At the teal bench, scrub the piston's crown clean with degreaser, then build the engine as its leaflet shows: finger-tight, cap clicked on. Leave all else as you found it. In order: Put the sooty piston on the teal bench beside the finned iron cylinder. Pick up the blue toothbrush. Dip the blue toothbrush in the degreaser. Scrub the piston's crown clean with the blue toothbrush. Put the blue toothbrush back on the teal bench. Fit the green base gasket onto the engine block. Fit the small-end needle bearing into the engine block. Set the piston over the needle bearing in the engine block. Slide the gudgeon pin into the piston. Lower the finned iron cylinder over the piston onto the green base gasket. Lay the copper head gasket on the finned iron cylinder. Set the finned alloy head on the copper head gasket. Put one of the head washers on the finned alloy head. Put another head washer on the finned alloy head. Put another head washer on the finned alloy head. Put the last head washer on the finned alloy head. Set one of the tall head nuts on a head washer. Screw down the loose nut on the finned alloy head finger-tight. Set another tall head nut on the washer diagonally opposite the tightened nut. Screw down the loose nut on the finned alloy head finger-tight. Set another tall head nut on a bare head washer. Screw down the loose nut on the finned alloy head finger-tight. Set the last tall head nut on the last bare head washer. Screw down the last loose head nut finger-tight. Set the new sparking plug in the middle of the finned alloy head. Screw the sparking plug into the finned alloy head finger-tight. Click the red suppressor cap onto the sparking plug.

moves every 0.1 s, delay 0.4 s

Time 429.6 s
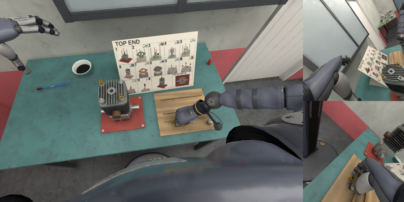C563 R538677310500600499403500476012t515527625i515566625m507544574r490540566l479539559e617578296 L419575332530591530437542435096t515523617i521384617m504383619r488382615l472386594e364570234 E484563

Rt500505500i500496500
Rt500505500i500496500
Rt500505500i500496500
Rt500502499i500498499
Rt501506498i501495498m500500498r500500498l500500499
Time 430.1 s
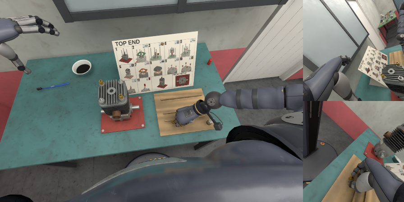C563 R538677310500600499403500476005t515533625i515562625m507544574r490540566l479539559e617578296 L419575332530591530437542435096t515523617i521384617m504383619r488382615l472386594e364570234 E484563

Rm500500497r500500497l500500497
Rt501507498i501494499m500500497
Rm500500497r500500497l501500497
Rt500506498m500500497r500500497l501501498
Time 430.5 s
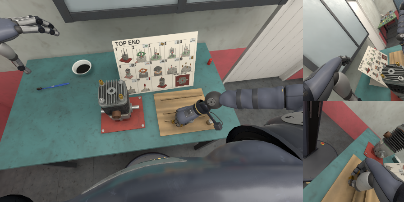C563 R538676310500600499403500476002t515535625i515561625m507544574r490540566l479539559e617578296 L419575332530591530437542435096t515523617i521384617m504383619r488382615l472386594e364570234 E484563

Rm500500497l500501498
hold
Rm500500498r500501498l500501499
R500499500
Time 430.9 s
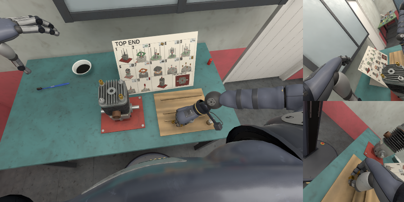C563 R538676310500600499403500476001t515536624i516560626m507544570r490540562l479539556e617578296 L419575332530591530437542435096t515523617i521384617m504383619r488382615l472386594e364570234 E484563

R500497500
R500493500
R500489501
R498483505
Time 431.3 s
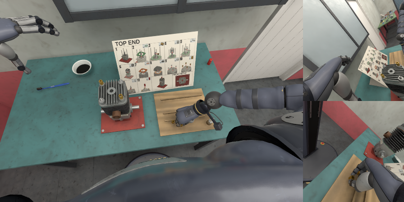C563 R537676310500600499403500476001t515536624i516560626m507544567r490541560l478541554e617578296 L419575332530591530437542435096t515523617i521384617m504383619r488382615l472386594e364570234 E484563

R495477511
R490471519500499500500
R486466529500498500500
R483462535500497500500
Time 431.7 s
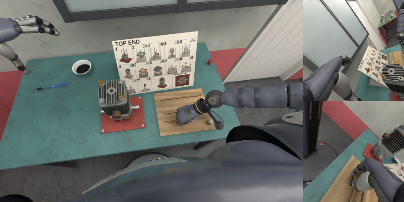C563 R537673310500600499403500476001t515536624i516560626m507544567r490541559l479541554e618577296 L419575332530591530437542435096t515523617i521384617m504383619r488382615l472386594e364570234 E484563

R482460538
R480460536500498500500
R476460533500498500500e484497523
R470461529500497500500e479499526
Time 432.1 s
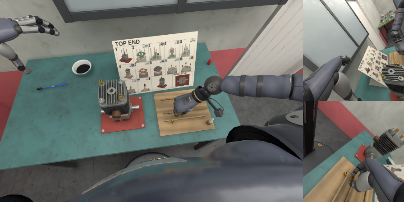C563 R533660320500600500403500474001t515536624i516560626m507544567r490541559l479541554e618573299 L419575332530591530437542435096t515523617i521384617m504383619r488382615l472386594e364570234 E484563

R465461524e476499527
R461462520500498500500t502505499i501494498
R459462517500498500500
R458463515500497500500
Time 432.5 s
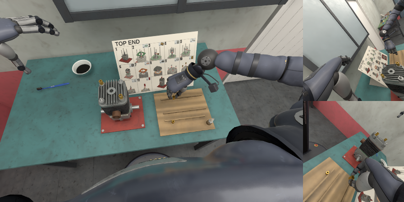C563 R523642335500600500404500471001t515536624i516560626m507544567r490541559l479541554e612572307 L419575332529591530437542435096t515523617i521384617m504383619r488382615l472386594e364570234 E484563

R457465513
R455469507500498500500
R452473498500498500500
R450478490501497500500e459493521
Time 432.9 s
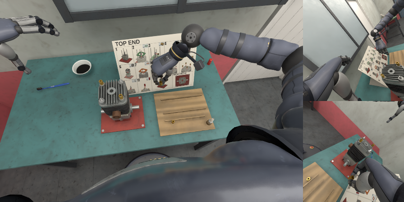C563 R506626343500600500405500468001t516535625i516560625m507544567r490541559l479541554e601572318 L419575332529591530437542435096t515523617i521384617m504383619r488382615l472386594e364570233 E484563

R448482483e458493518
R453488481500498500500e460495514
R462495484e466499509
R476501490500499501500
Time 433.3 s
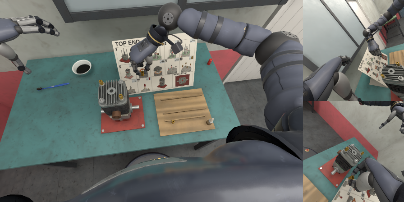C563 R487614344500600499407500464001t516535625i516559625m507544567r490541559l479541554e584571329 L419575332529591530437542435096t515523617i521384617m504383619r488382615l472386594e364570233 E484563

R490505496
R499506499t500507498
R501504500
hold
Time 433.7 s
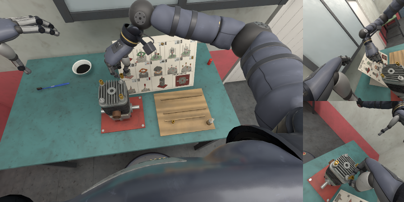C563 R468609338501600500408501462001t516535625i516560625m507544567r490541559l479541554e568569336 L419575332530591530437542435096t515523617i521384617m504383619r488382615l472386594e364570234 E484563

hold
hold
hold
hold
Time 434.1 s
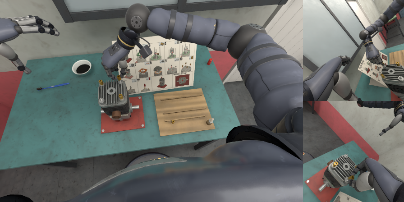C563 R467611337500600500408500462001t515536625i516560625m507544567r490541559l479541554e565570336 L419575332529591530437542435096t515523617i521384617m504383619r488382615l472386594e364570233 E484563

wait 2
R501501500
R501502500499500501500
R501502500
R501503501500500501500
R501503500
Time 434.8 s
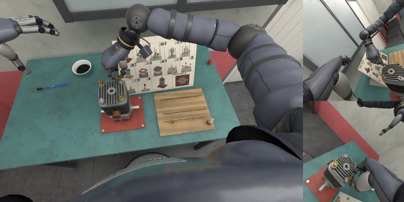C563 R467611337500600500408500462001t515536625i516560625m507544567r490541559l479541554e565570336 L419575332530591530437542435096t515523617i521384617m504383619r488382615l472386594e364570234 E484563

R501504500
R500504500
R500504500
R500503499
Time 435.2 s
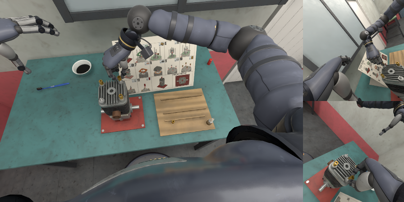C563 R467613337499600499408499462001t515536625i516560625m507544567r490541559l479541554e566571335 L419575332530591530437542435096t515523617i521384617m504383619r488382615l472386594e364570233 E484563

hold
R500500500
hold
hold
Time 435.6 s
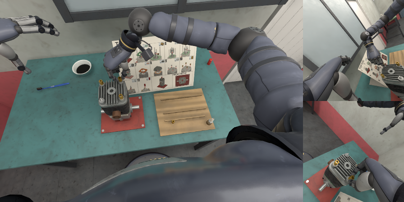C563 R467614337499600499408498462001t515536625i516560625m507544567r490541559l479541554e566572335 L419575332530591530437542435096t515523617i521384617m504383619r488382615l472386594e364570234 E484563

Rt501503499i500497499
Rt500501500i500499500
Rt500498500i500501500
Rt500497500i500503500
Rt500496500i500504500
hold
Rt500497500i499501500m500500502r500500502l500500502
Rr500499504
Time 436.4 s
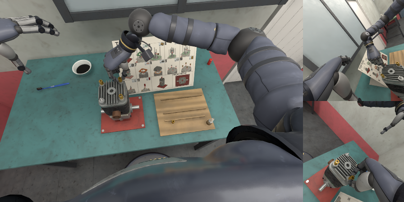C563 R467615337499600499408498462003t515534625i516561626m507544567r490541559l479541554e566572335 L419575332530591530437542435096t515523617i521384617m504383619r488382615l472386594e364570234 E484563

R503500500m500500502r500499504
R507499500500500499500m500500502r500499504l500500502
R508498502
R504498506501500499500m499500502l500500502
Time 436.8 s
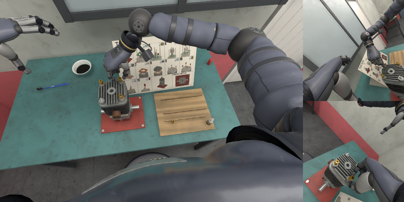C563 R467615337499600499408499462009t515530625i515564626m507544568r490541560l478541555e566572335 L419575332530591530437542435096t515523617i521384617m504383619r488382615l472386594e364570233 E484563

R501500508i501496499m499500502r500500501l501498503
R502500509i501494499m500500502
R503500509i501493499m500500502l500499501
R504500509i500492498m500500502
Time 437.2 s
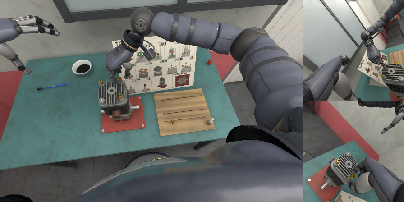C563 R469614338500600499408499461011t515530625i514568626m507544570r490540565l478541557e568572335 L419575332530591530437542435096t515523617i521384617m504383619r488382615l472386594e364570234 E484563

R496500501i501491498m500500502
R481500490i501492498
R478500484
R489499488i500501500
